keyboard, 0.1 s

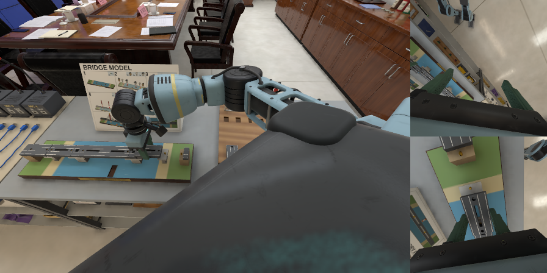R -212 490 332, -2 100 0, -3 0 -100, 49. L -420 211 -30, 0 100 0, -79 0 -62, 110. Base. Head -38 51. Camera 1392, 0 78 63, 100 0 0

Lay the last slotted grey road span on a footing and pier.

R> w1 x10
